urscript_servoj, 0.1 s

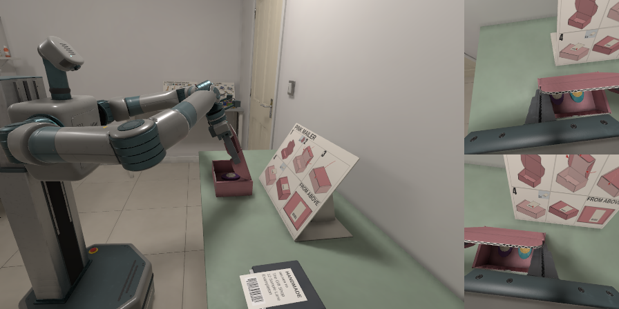R joints 98 29 -80 97 -104 91 64, 715 -114 972, 42 3 -91, 5 -100 -1, 2. L joints 100 24 -83 98 -104 95 79, 698 87 972, 41 4 -91, 12 -99 1, 2. Torso joints 561. Base. Camera 638 -937 1303, 7 93 -35, 100 -6 3
servoj([1.7028, 0.5014, -1.4018, 1.6900, -1.8198, 1.5941, 1.1170]) # right
rq_move(250) # right
servoj([1.7420, 0.4270, -1.4510, 1.7063, -1.8179, 1.6524, 1.3708]) # left
rq_move(250) # left
set_torso([0.561])
set_base([0.000, 0.000, 0.0000])

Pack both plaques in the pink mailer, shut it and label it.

servoj([1.6583, 0.5781, -1.4381, 1.9528, -2.0624, 1.5336, 1.3060]) # right
rq_move(249) # right
servoj([1.7177, 0.4694, -1.5110, 1.9564, -2.0523, 1.6335, 1.5756]) # left
rq_move(249) # left
set_base([0.000, 0.000, -0.0005])
